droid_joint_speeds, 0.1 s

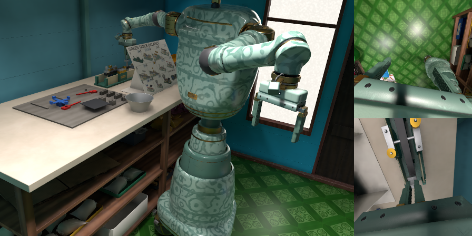R joints 96 120 -111 45 -101 89 57, -41 -805 142, -1 0 -100, 34 -94 0, 9. L joints 88 2 71 88 46 139 39, 410 554 270, 0 0 -100, 0 -100 0, 110. Torso joints 348. Base. Camera 1126 918 603, -64 -66 -39, -74 67 7

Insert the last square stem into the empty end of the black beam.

[0.08, 0.00, -0.09, 0.00, 0.01, -0.06, 0.02, 1.00, 0.00, 0.00, 0.00, 0.00, 0.00, 0.00, 0.00, 0.00, 0.000, 0.000, 0.000, 0.00]
